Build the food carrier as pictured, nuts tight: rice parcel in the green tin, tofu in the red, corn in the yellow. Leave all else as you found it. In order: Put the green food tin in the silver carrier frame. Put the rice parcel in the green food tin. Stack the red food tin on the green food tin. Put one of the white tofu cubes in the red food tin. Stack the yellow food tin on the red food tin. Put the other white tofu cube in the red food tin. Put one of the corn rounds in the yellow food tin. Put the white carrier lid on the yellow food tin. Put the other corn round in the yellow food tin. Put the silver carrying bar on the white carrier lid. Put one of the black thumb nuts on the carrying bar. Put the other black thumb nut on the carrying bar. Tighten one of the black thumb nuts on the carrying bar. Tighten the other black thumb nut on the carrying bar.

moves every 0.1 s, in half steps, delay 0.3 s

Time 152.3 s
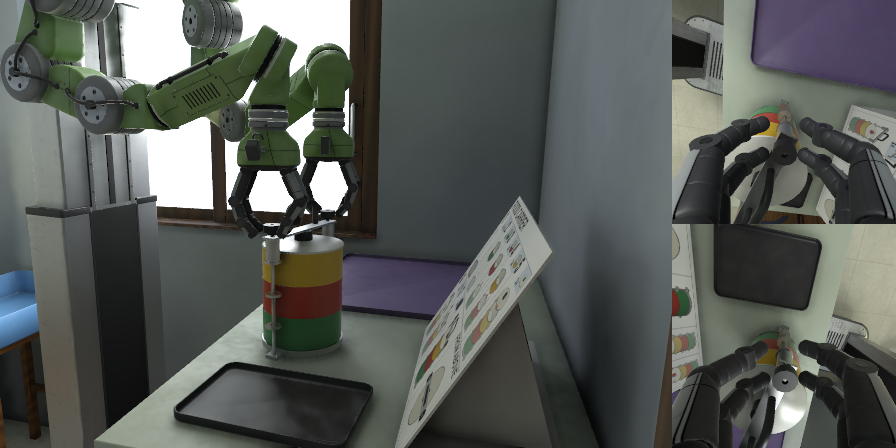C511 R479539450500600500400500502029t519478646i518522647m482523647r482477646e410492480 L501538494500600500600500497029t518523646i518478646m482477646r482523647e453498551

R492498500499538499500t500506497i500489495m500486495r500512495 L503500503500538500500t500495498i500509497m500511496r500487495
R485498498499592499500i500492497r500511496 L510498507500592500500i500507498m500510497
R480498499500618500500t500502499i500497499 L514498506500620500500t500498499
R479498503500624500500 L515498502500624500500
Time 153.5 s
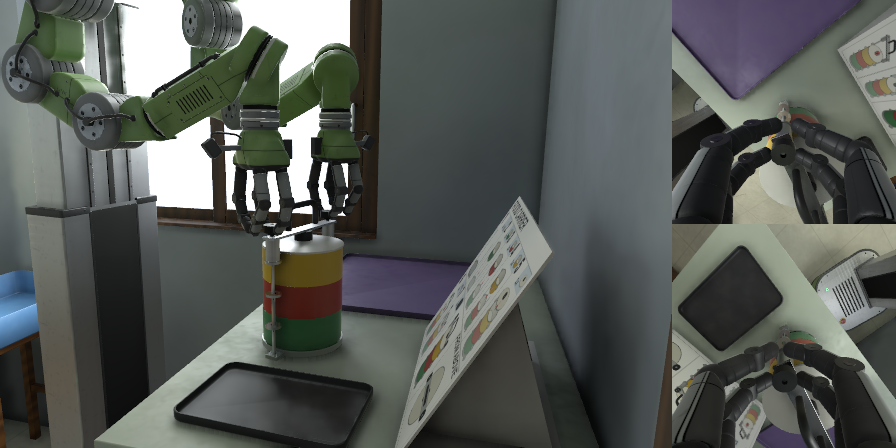C511 R475539452500600500452500588003t519488644i518507642m482519646r482481646e408500481 L504538492500600500548500412007t518514644i518490643m482480646r482519646e455490549

R502498496500462500500t500490503i500515504m500503500r500497501 L498498507499462499500t500508503i500487504m500498501r500504501
R502498487500408500500t500492502m500503500r500496501 L498498515499408499500t500507502m500498501r500505501
R505498485500382500500m500503501 L494498520500382500500
R506498486500376500500m500502500 L489500518500376500500m500499500
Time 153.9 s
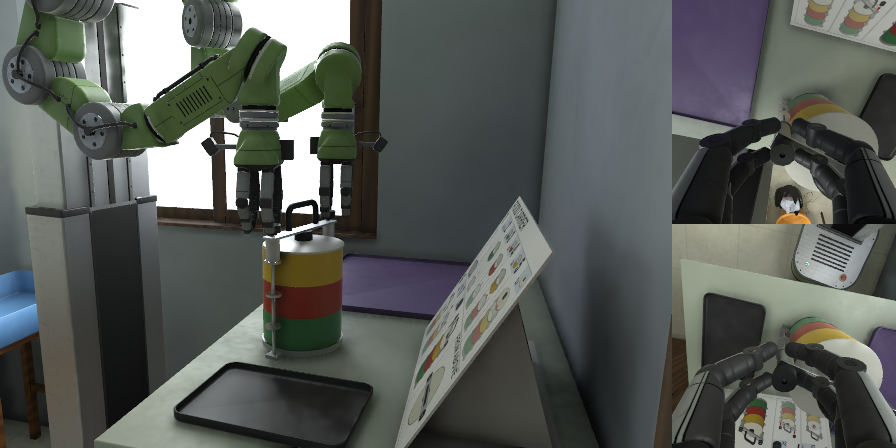C511 R475539455500600500507500600010t519485645i518511643m482520646r482480646e407503481 L505538489500600500493500400012t518516645i518487644m482479646r482519646e456487548

R510498488500376500500m500501500 L484500515500376500500
R512498489500376500500 L483500514501376501500
R514498495499376499500 L481500509501376501500
R516498499500376497500t500503500i500498500m500497500r500503500 L481498504500376500500t500497500i500503500m500504500r500497500
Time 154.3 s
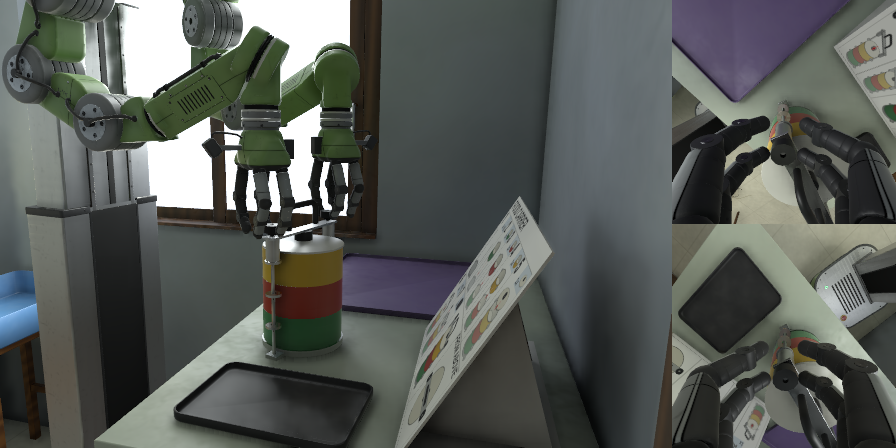C511 R476539452500600500438500578029t519477647i518522646m482523647r482477647e408498480 L504538492501600500562500421029t518523647i518478647m482477647r482523647e455492550

R517498503501376499500t500508500i500492500m500492500r500509500e513486496 L480500502500376500500t500492500i500509500m500509500r500492500
R515498505500384500500t500503500i500498500m500497500r500503500e516492496 L482498498500384500500t500498499i500503499m500503499r500498499
R510498505499422499500t500503499i500494498m500494498r500506498e510500499 L486500497501422501500t500497499i500506498m500506498r500493498e497492500
R503498503499472499500t500504497i500491496m500489495r500511495e503500500 L494498500501472501500t500496498i500508496m500510496r500488496e497482500
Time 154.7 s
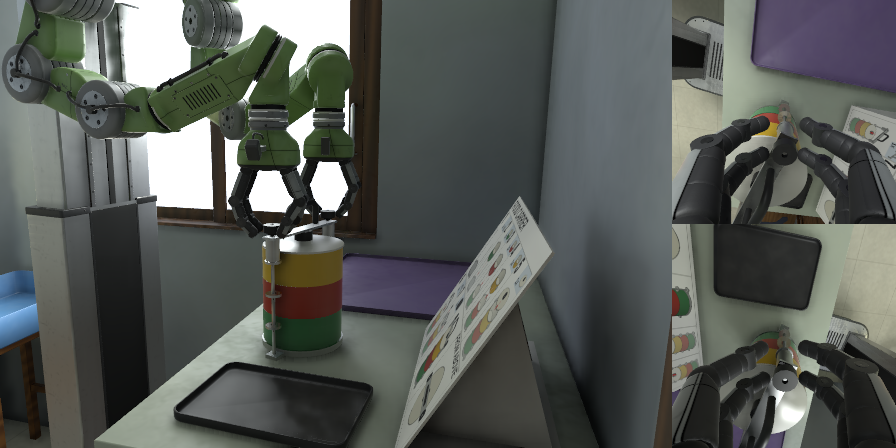C511 R479539450500600500400500502028t519478647i518522646m482523647r482477647e410493479 L501538494500600500600500498028t518522647i518478647m482477647r482523647e453497551

R492498500499538499500t500506497i500489496m500487495r500513495 L504498504500538500500t500494497i500510496m500512495r500486495
R485498498500592500500 L510500507499592501500t500495498
R480498499500618500500i500497499 L515498505500618500500i500503499m500511496
R480498502500624500500 L517498501499624499500t500499500
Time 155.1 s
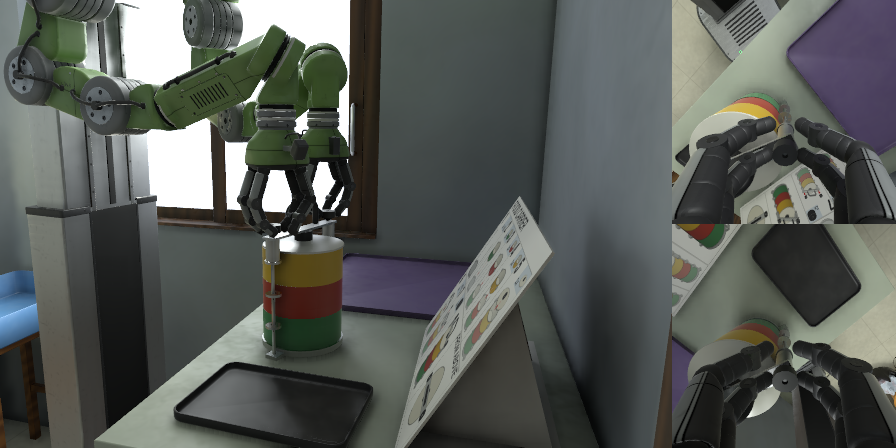C511 R482538451500600500414500448015t519484645i518515645m482520646r482481646e412492479 L499538493500600501586500551015t518517646i518486645m482481646r482521647e452497551

R480498508500624500500 L516496496499624499500
R483498511500624500500 L516498493500624500500m500511496r500488496
R487498515500624500500 L513498491500624500500
R488498517500624500500 L510496488497624500500
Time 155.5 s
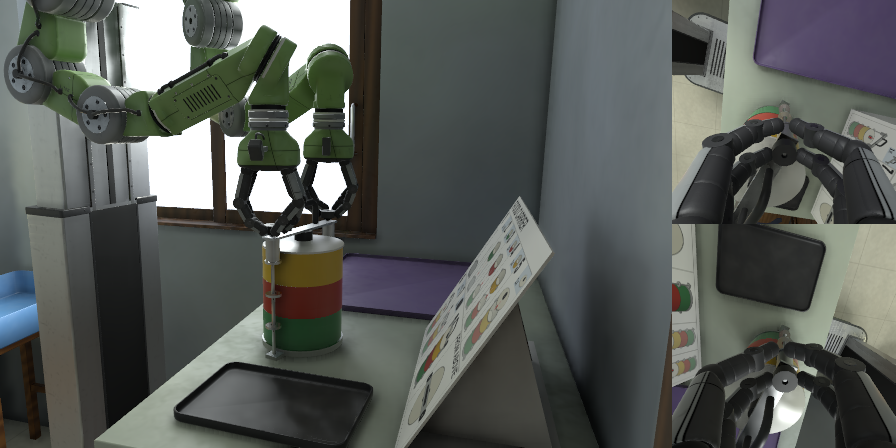C511 R479539450500600500402500519004t519488643i518508642m482520646r482482646e410497479 L502539494500600501598500481004t518512644i518492642m482482646r482520646e453494551

R492498521500624500500 L506498483497624500500
R496496520500616500500 L503498483499616499500
R499496514503578500500t500497501i500504501m500492497r500508497 L500496489500578500500t500503501i500496501m500508497r500493497
R501498507503536500500t500493502i500510503m500498499r500501499 L499496496500536500500t500507502i500490503m500502499r500500499
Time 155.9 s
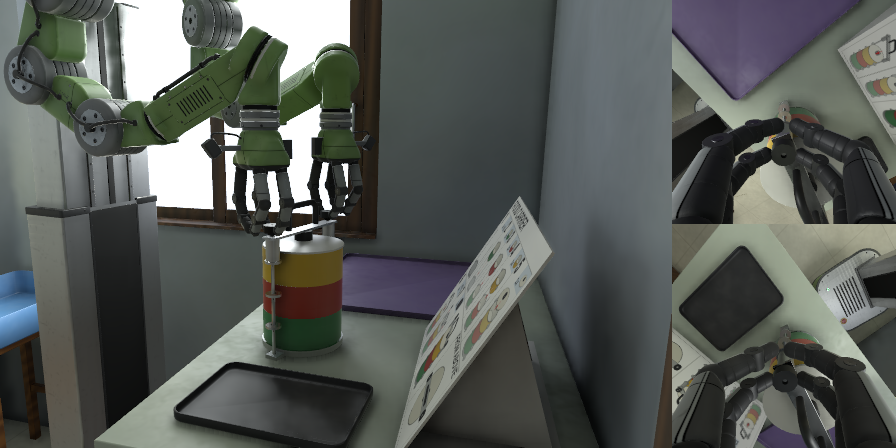C511 R475539452500600499453501588004t519488643i518508642m482520646r482482646e408502480 L505538492500600500547500412004t518512644i518492642m482481646r482519646e455489549

R500498503500510500500t500490503i500514504m500503500r500497500 Lt500510503i500486504m500498501r500504501
Rt500492502r500496500 L499498501499502499500m500498500r500504501
R500498503500500500500m500503501 Li500493502m500498500r500504501
Rm500501501
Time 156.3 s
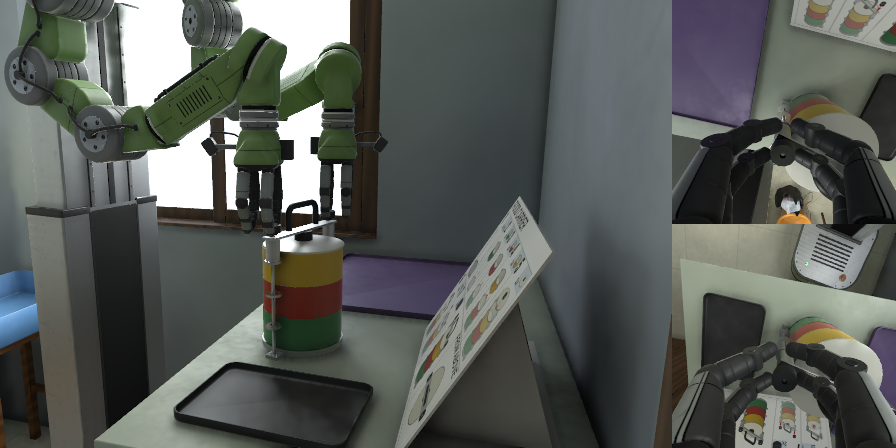C511 R475539455500600500508500600010t519485644i518511643m482520646r482481646e408504481 L505538489500600501491501400010t518515645i518489643m482479646r482519646e456486548

Lr500501500
Ri500501500 Lm500501500
Lm500501500
hold
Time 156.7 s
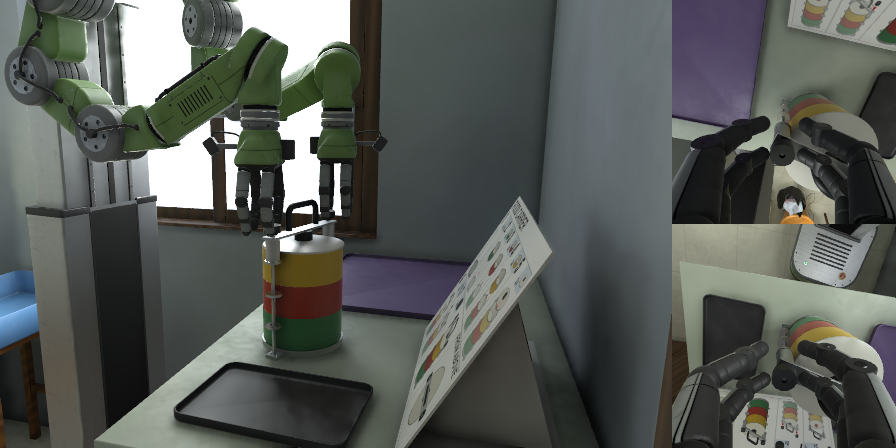C511 R475539455500600500509500600029t519477646i518522646m482523647r482477646e408504481 L505538489501600500490500400028t518522647i518478647m482477646r482523647e456486548

hold
L497500503
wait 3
R497498494500452500500 L500498511500452500500
R498500486500402500500 L499500520500402500500
R503500483500378500500 L495500524500378500500
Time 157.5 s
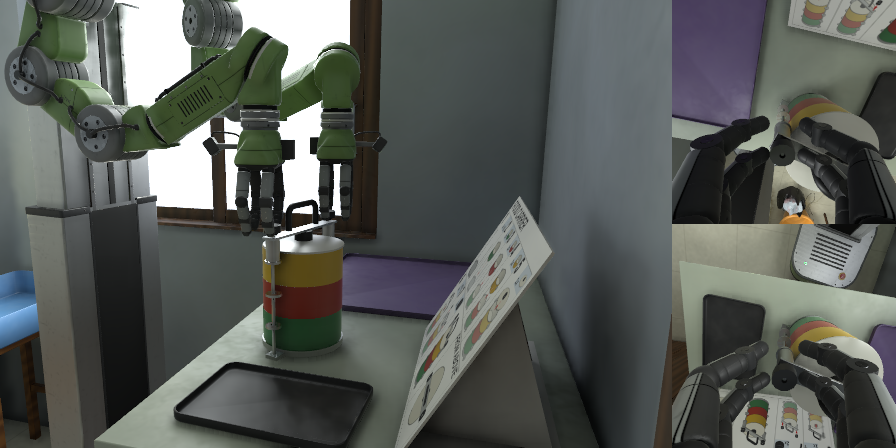C511 R475539455500600500509500600030t519477646i518523646m482523647r482477646e408504481 L505538489500600500490500400029t518522647i518477647m482477646r482523647e456486548

R508498485499378499500 L491500519500376500500
R510498488499378499500 L487498515500376500500
R513500491500378500500 L484500512500378500500
R516498493500376500500 L481498509500378500500
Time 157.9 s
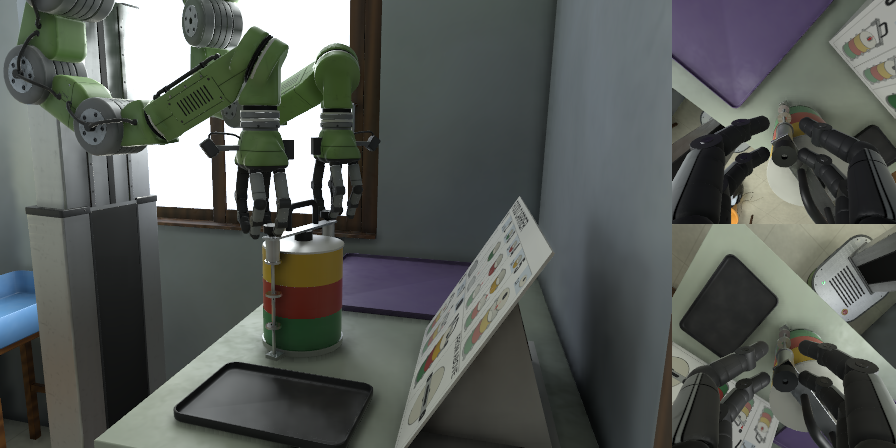C511 R476539452500600500446500584030t519477646i518523646m482523647r482477646e408501480 L505538492501600500553500415029t518522647i518477647m482477646r482523647e455490550

R517498498501376499500t500502500i500498500m500496499r500502500 L480500505500376500500t500497500i500503500m500502500r500497500
R517498503500376497500t500508500i500492500m500491499r500508500 L479500501500376500500t500491500i500509500m500508500r500492500
R514498506499384499500t500506500i500495500m500495499r500506500 L482500498499384501500t500498499i500503499m500502499r500498499
R508498506499422499500t500502499i500496498m500494498r500504498 L487498498500422503500t500497498i500507497m500507498r500494498
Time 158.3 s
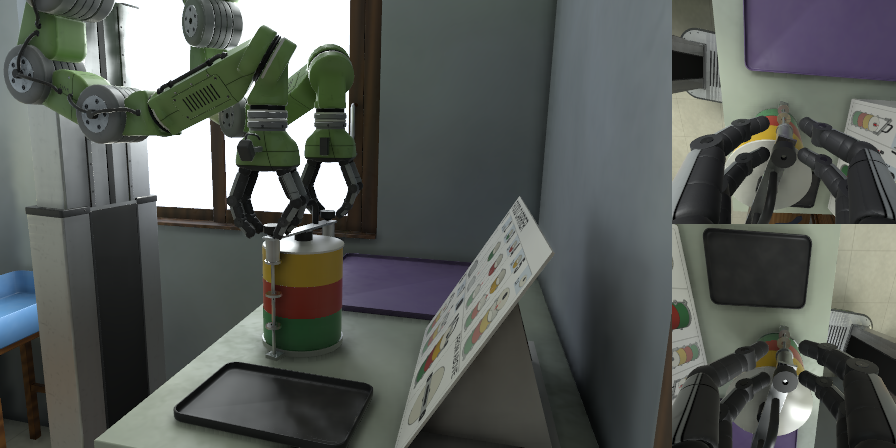C511 R479539450499600500401499513030t519477646i518523646m482523647r482477646e410496479 L502538494501600500599499487029t518522647i518477647m482477646r482523647e453495551

R503498503500472500500t500502498i500493497m500490496r500508496e503498500 L494498500501472501500t500496497i500509496m500511496r500489496e501490499
R493498501500538500500t500504497i500491496m500488495r500511495 L504498504500538500500t500493498i500510496m500513496r500487496
R485498498500592500500t500504498 L511498506500592500500
R480498499499618499500i500496499e489514502 L517498506500618500500i500503499e504488499
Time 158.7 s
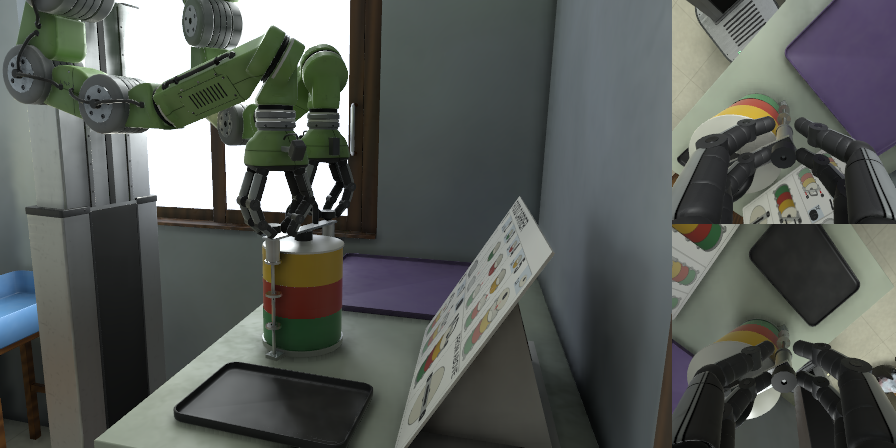C511 R482539450500600500413500450018t519483646i518517646m482520647r482480647e412492479 L499539494500600500587500550018t518518646i518483646m482480646r482520646e452499551

R480496502500624500500i500499500 L518498502500624500500
R481496506500624500500r500510497 L517498498499624499500
R483496511500624500500 L514498492499624499500
R485496514500624500500 L512498489500624500500
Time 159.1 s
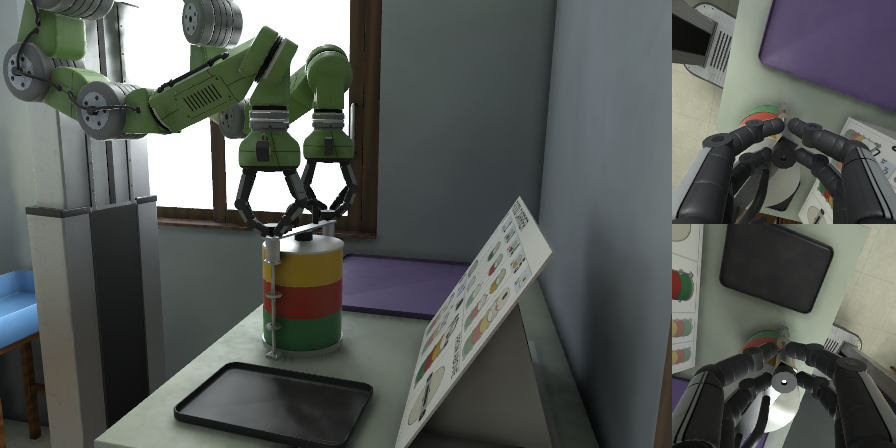C511 R479539450500600500400500508006t519487643i518509643m482519646r482480645e410495479 L501539495500600501600500491002t518511644i518493642m482481646r482519646e453496551

R488498517500624500500m500488496 L509498486500624500500
R492498518500624500500 L505498485499624501500
R495496518500616500500 L501498486497616500500t500501500m500511496r500488496
R498496513500578500500t500497501i500504501m500492498r500507498 L499498490499578499500t500503500i500496501m500508497r500492497
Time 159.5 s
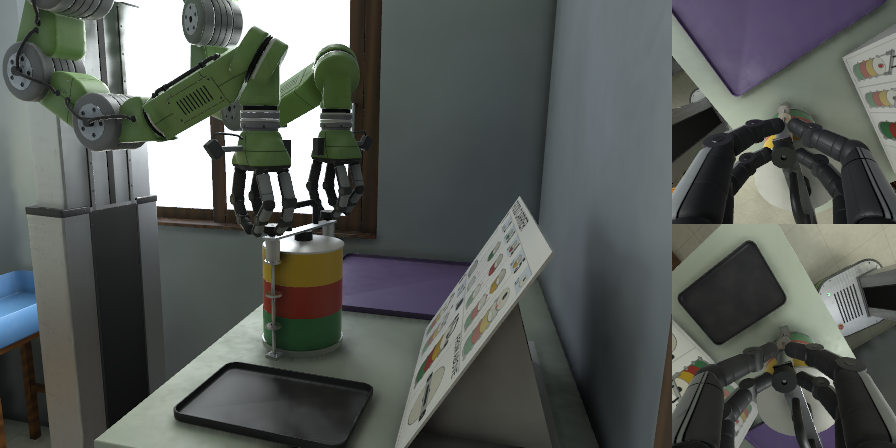C511 R476539451500600500435500576006t519487643i518509643m482519646r482481646e408499480 L505539493500600501565500424002t518511644i518493642m482481646r482520646e455491550

R500496506500530500500t500493503i500510503m500498500r500501500 L497498497500528500500t500508502i500490503m500501499r500498499
R502496496500462500500t500491503i500513504m500503501r500497501 L497498508500462500500t500511503i500486504m500497500r500503500
R502498487500408500500t500493502i500511503m500503500r500496501 L495498518500410500500i500488503m500496500
R503498483500382500500m500503500 L492498521500382500500r500503501
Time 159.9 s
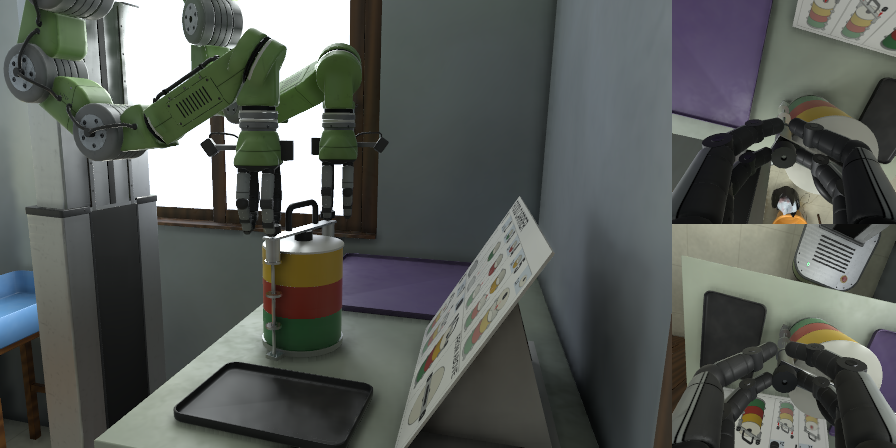C511 R475539455500600500507500600009t519486644i518511643m482520646r482481646e407503481 L506539490500600500493500400006t518513644i518491643m482481646r482520646e456487548

R506498486500376500500 L489498518500376500500
R510500488500376500500i500501500 L487500515500376500500
R513500491500376500500 L484500512500376500500r500499500
R516498493499378499500 L481500509500376500500
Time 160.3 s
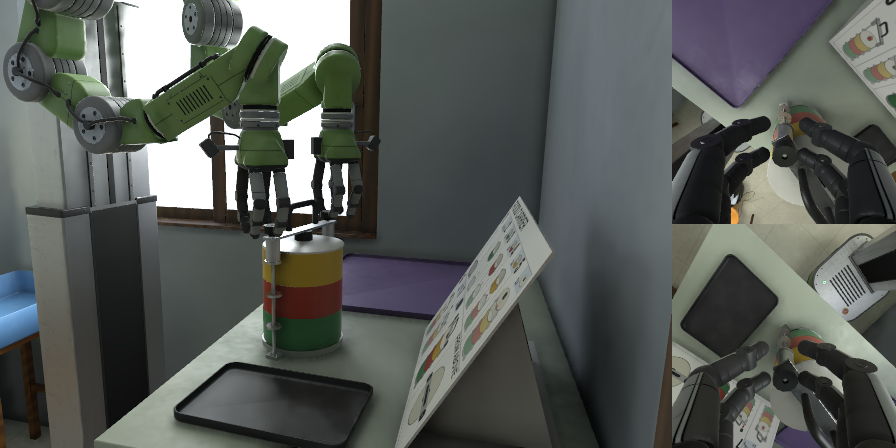C511 R476539452500600500447500585029t519477647i518522647m482523647r482477647e408500481 L505538493500600500553500415028t518523647i518478646m482477646r482523647e455490550

R517498498499376499500t500503500i500497500m500497500r500503500 L480498505500376500500t500497500i500502501m500502501r500496500
R517498503499376499500t500508500i500491500m500491500r500509500 L480498502501378501500t500491500i500507501m500508501r500494500
R514498506501384499500t500501499i500498499m500498499r500503499 L482498498501384501500t500495500i500510500m500511500r500494500
R508498506501422499500t500504499i500494498m500493498r500507498e509494497 L487500498500422500500t500495500i500506500m500506500r500498500
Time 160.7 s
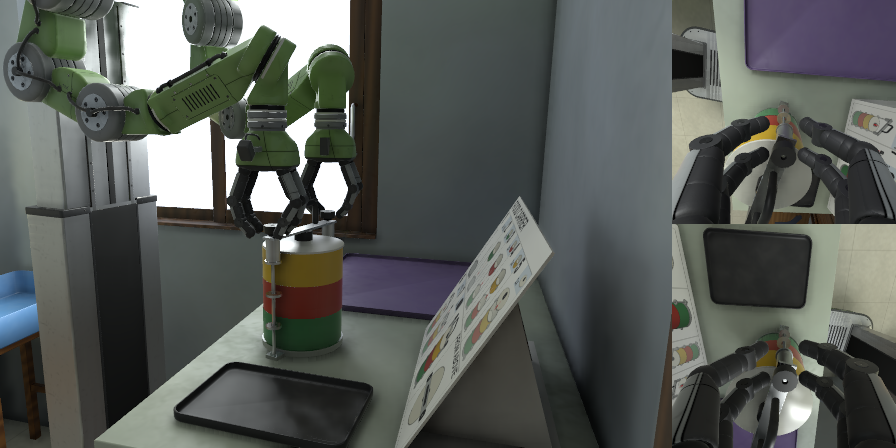C511 R479539450500600500401500513030t519477647i518523647m482523647r482477647e410495479 L501539494500600500599499487029t518523647i518477646m482477646r482523647e453496551

R503498503500472500500t500505497i500491496m500489495r500512495 L496500498500472500500t500499500m500504499r500496499
R492498500499538499500t500508497i500489496m500487495r500514495 L506500503500538500500t500496499i500505498m500509497r500491497
R485498498499592499500t500505498m500488496 L514498506500590500500t500493497i500510496m500514495r500486495
R480498499500618500500i500497499 L517500506500618500500t500492497i500511495m500517494r500484494
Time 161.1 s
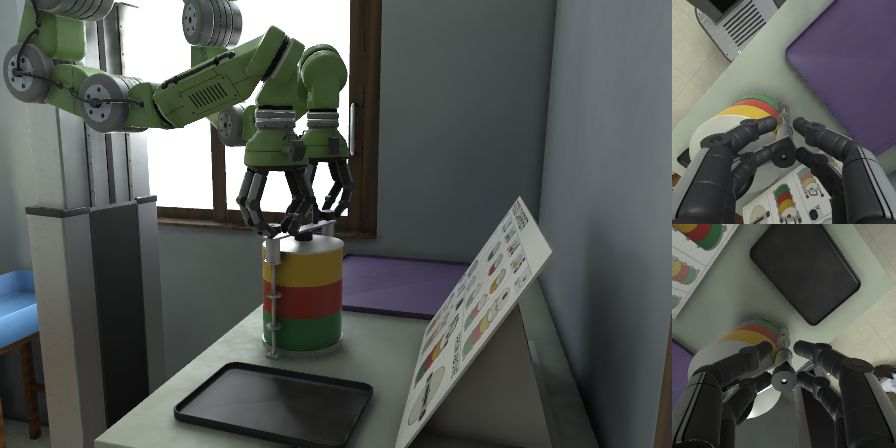C511 R482539450500600501414500448018t519482646i518517645m482520646r482480647e412492479 L498539494500600500586500551014t518515647i518485647m482480648r482520648e452500551

R480498502501624501500 L518498502500624500500t500494497m500517493r500484494
R481498506500624500500 L517498498500624500500
R483498511500624500500 L516498493499624499500
R484498515500624500500 L513498491499624499500t500504502i500494502m500507497r500493498
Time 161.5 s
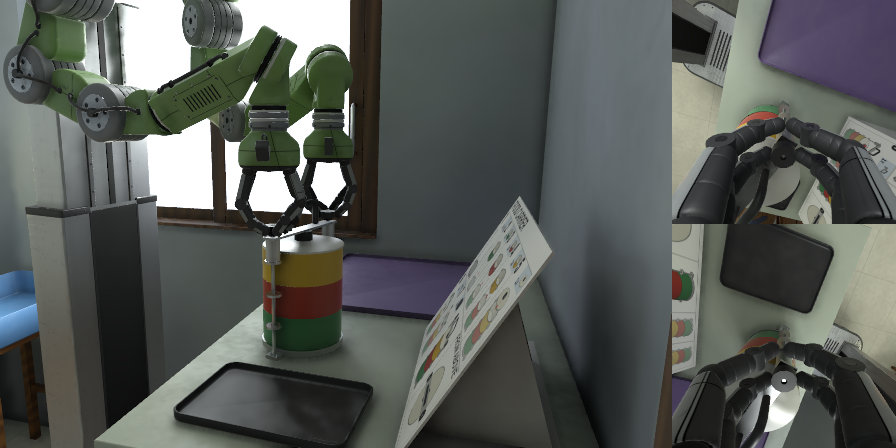C511 R479539450500600500400500508003t519489643i518508642m482519646r482481646e410495479 L501539495500600500600500491000t518508644i518494643m482481648r482519647e453498551

R488498517501624501500 L510498488499624499500
R492498518501624501500 L505498485499624499500t500502501i500497501m500509497r500491497
R495498518500616500500 L502498485499616499500t500499499i500502499m500512496r500488496
R497498514500578500500t500497501i500504501m500492497r500508497 L499498490500578500500t500501500i500499500m500508497r500492497
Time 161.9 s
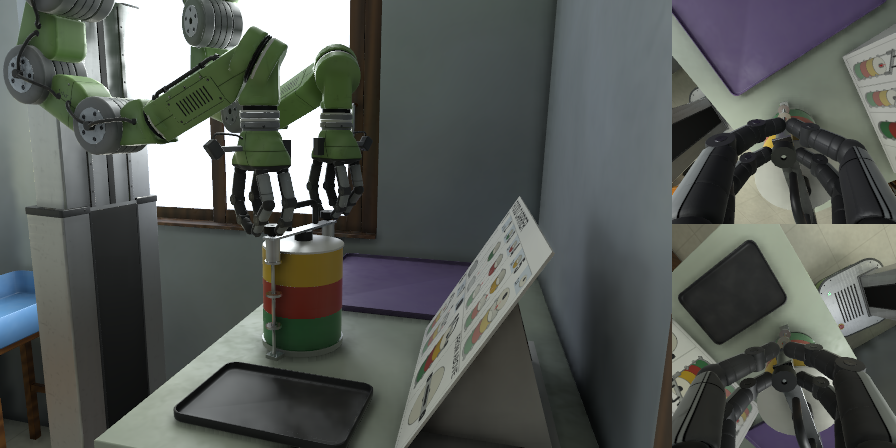C511 R476539451501600500435501576003t519489643i518508642m482519646r482481646e408501480 L504539493500600500565500424000t518509644i518494643m482481647r482519647e455492550

R500498506500528500500t500492502i500510503m500498499r500501499 L499498499500528500500t500508501i500492502m500502499r500498499
R500498494500462500500t500489503i500514504m500503500r500497500e504500499 L497498508500462500500t500512502i500486503m500497500r500503500e497486506
R500496489500408500500i500512503m500503500r500496500 L495498518500410500500t500510501m500496499
R503496486500382500500m500503501 L492498521500382500500r500503500
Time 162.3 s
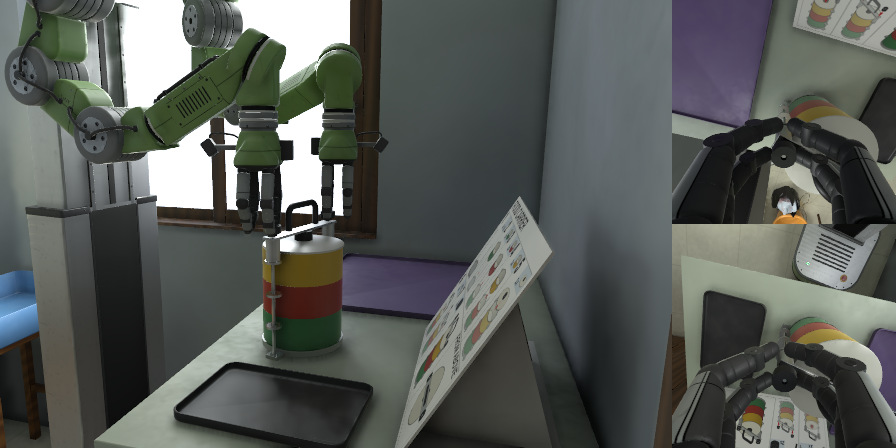C511 R475539455500600500507500600006t519487644i518509643m482520646r482481646e408504481 L506539490500600500493500400004t518511645i518491644m482481647r482520647e456488548

R506500486500378500500 L491500519500376500500
R510500488500376500500 L487498515500376500500r500500499
R513500491499376499500m500499499 L484500512500376500500
R516498493499376499500m500499499 L481500509500376500500
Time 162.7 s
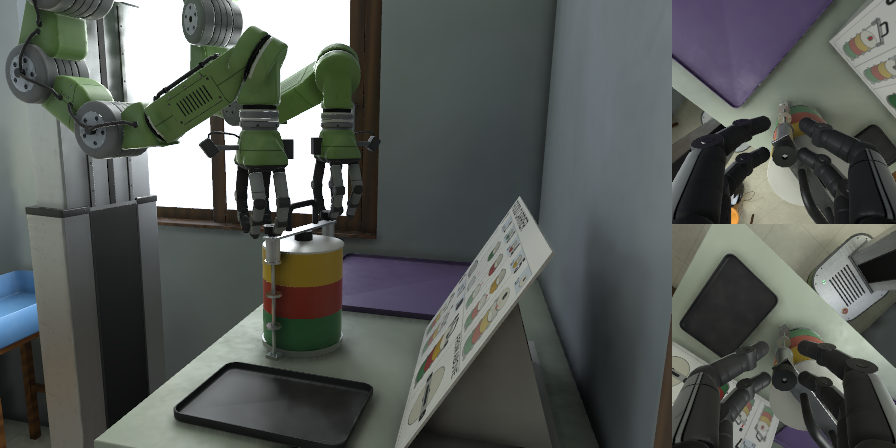C511 R476539452500600500447500585029t519478646i518522646m482523647r482477646e408502480 L505538493500600500553500415028t518522646i518478647m482477646r482523647e455489550

R517498498499376499500t500502500i500498500m500496499r500502500 L480500505500376500500t500498500i500503500m500502500r500497500
R517496503500376500500t500508500i500493500m500492500r500508500 L479498501501378501500t500493500i500508500m500507500r500492500
R514498506500384500500t500503500i500497500m500498500r500503500 L482498498501384501500t500490500i500507500m500511500r500490500
R510498505499422499500t500502499i500495499m500495499r500505499 L487498498500422500500t500496501i500505500m500506501r500501500
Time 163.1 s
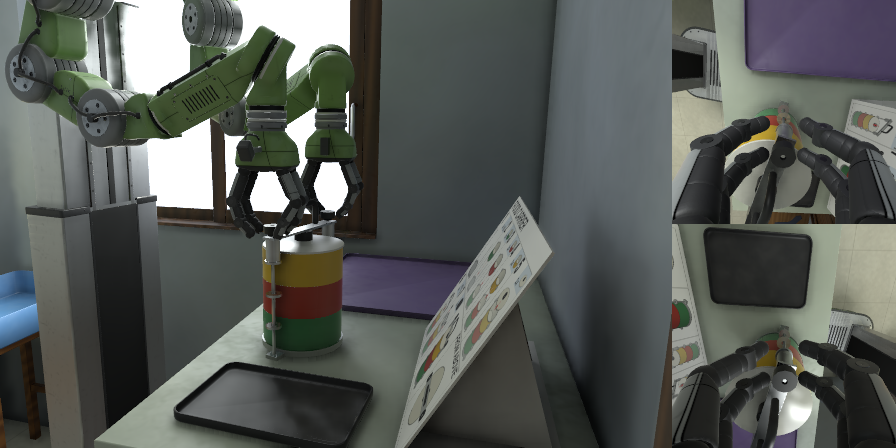C511 R479539450500600500401500513029t519477646i518523646m482523646r482477646e410497479 L502539495500600500599499487029t518523646i518478647m482477646r482523646e453494552

R503500503500472497500t500503498i500493497m500491496r500510496 L494500500500472500500t500496501i500505500m500498500
R492498500501538499500t500506497i500491496m500489495r500512495 L504500504500538500500t500499500i500504499m500506498r500493498
R485498498500592500500i500493497m500489496 L514500506500590500500t500495498i500508497m500511496r500487497
R480498499500618500500 L518498505500618500500t500493496i500511495m500516495r500483495
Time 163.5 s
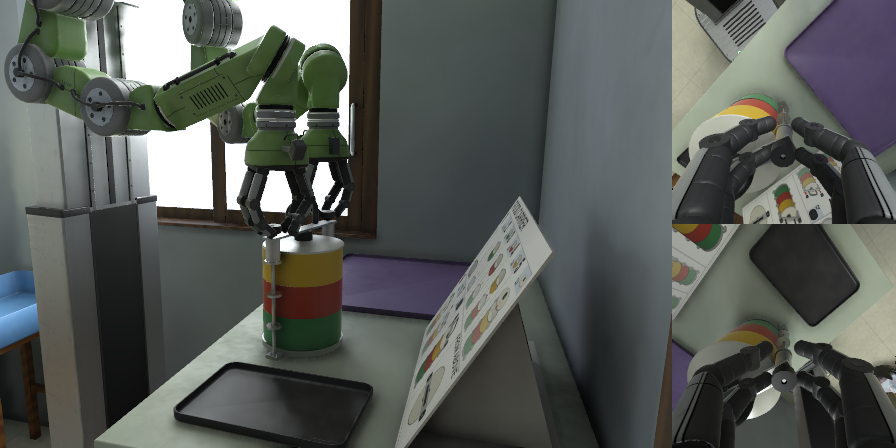C511 R482539450500600500415500448019t519482646i518518646m482520646r482480647e412493479 L499538494500600500586500551014t518515647i518485647m482480648r482520647e452498551

R479498503500624500500 L517498501500624500500m500516494r500484494
R480498508500624500500 L514498498500624500500
R483498511500624500500 L514498495499624499500
R485496514500624500500 L513498491499624499500t500505502i500494502m500506498r500493498
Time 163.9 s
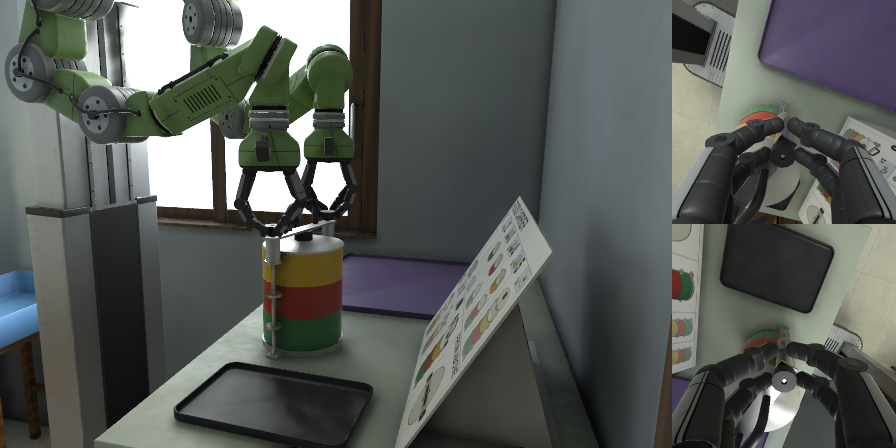C511 R479539450501600500400500508006t519488643i518510642m482519646r482480646e410496479 L502539494500600500600500491000t518509644i518494643m482480647r482518647e453496552

R488496517501624501500 L509498489500624500500m500506498
R492498518501624501500 L506498486500624500500t500502500i500497501m500508497r500490497
R495498518500616500500 L502498485500616500500t500498499i500502499m500511496r500487496
R497496514500578500500t500497501i500503502m500493498r500507498 L499498490499580499500t500501500i500499500m500507498r500491497
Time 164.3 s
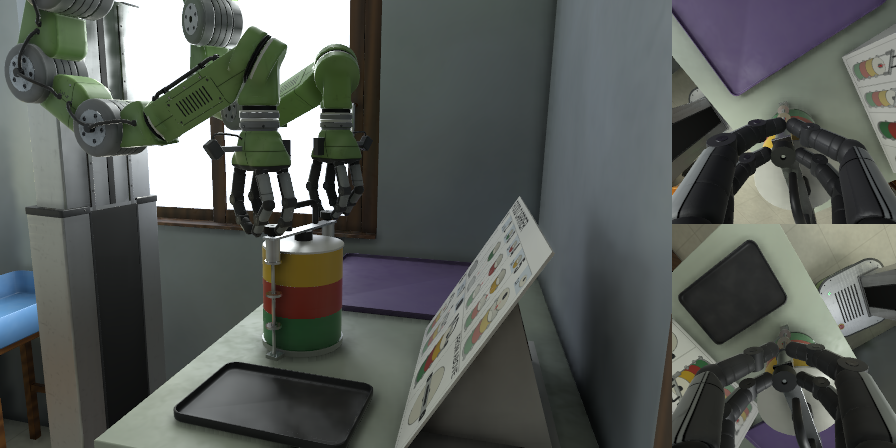C511 R476539451501600500434501576006t519488643i518509642m482519646r482481646e408501480 L505539493500600500565500424000t518509644i518494643m482480647r482519647e455491550

R498496507500538500500t500493503i500509504m500499500r500501500 L497498497497538500500t500507501i500491501m500501499r500498498
Rt500490503i500513504m500503501r500497501 Lt500511502i500486503m500497500r500503500
Rr500496501 L498498504500502500500t500509502m500497500r500503500
Rm500502500r500496501 Li500493501m500497500
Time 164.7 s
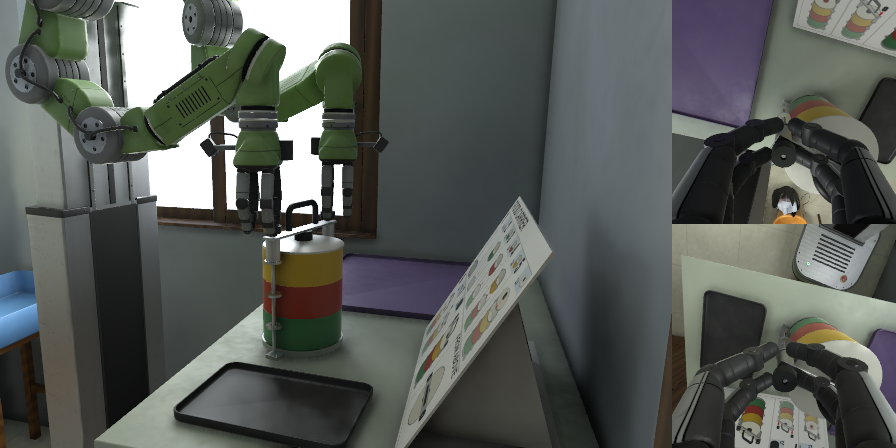C511 R475539455500600500507500600009t519486644i518511643m482520646r482481646e407505481 L506539490500600500493500400005t518512645i518491644m482480647r482520647e456487548

Rr500498500 Lt500502500r500502499
R500500500500492500500 L499500501500492500500m500499500r500501499
R500500494500450500500 L497500508500450500500r500500499
R502500487499406501500 L497500517500404500500r500499500
